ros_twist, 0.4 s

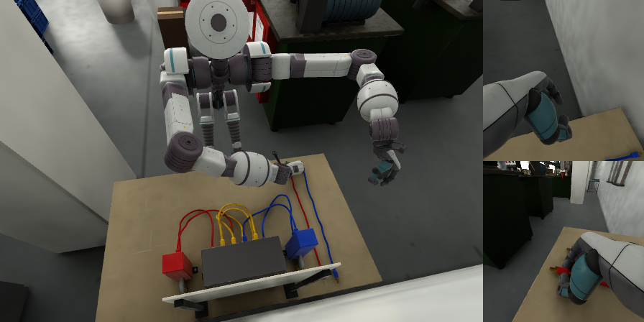R 461 311 1, -50 0 -87, 1 100 0, 3, tips 24 40 133, 27 72 136, 9 55 93. L 735 573 220, 48 -37 -80, 0 -91 42, 16, tips 24 -33 133, 25 -84 135, 9 -54 93. Base. Camera 1072 -98 1069, -54 13 -83, 19 98 3

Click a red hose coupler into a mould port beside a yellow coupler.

right_twist: {linear: {x: 0.000, y: -0.002, z: 0.036}, angular: {x: 0.00, y: 0.00, z: 0.01}}
right_gripper: {position: 0.000}
right_thumb: {thumb_x: 0.006, thumb_y: 0.036, thumb_z: -0.018}
right_index: {index_x: 0.009, index_y: -0.036, index_z: -0.019}
right_middle: {middle_x: 0.000, middle_y: -0.001, middle_z: -0.014}
left_twist: {linear: {x: 0.000, y: 0.000, z: 0.000}, angular: {x: 0.00, y: 0.00, z: 0.00}}
left_gripper: {position: 0.016}
left_thumb: {thumb_x: 0.000, thumb_y: 0.000, thumb_z: 0.000}
left_index: {index_x: 0.000, index_y: 0.000, index_z: 0.000}
left_middle: {middle_x: 0.000, middle_y: 0.000, middle_z: 0.000}
cmd_vel: {linear: {x: 0.000, y: 0.000}, angular: {z: 0.000}}
